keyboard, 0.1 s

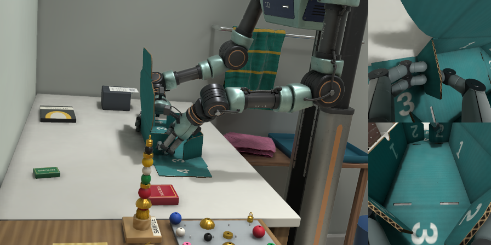R -27 450 1526, 19 49 -85, -97 -1 -22, 126, tips 0 -96 130, 12 88 137, -12 83 140. L -20 434 1301, -56 73 40, 12 -40 91, 3, tips 0 8 130, 12 -12 130, -12 -12 129. Base. Camera 1270, 3 27 96, 99 -11 0

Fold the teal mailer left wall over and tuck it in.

L> e1 x3 thumb 0 2 2 index 0 -1 1 middle 0 -1 1
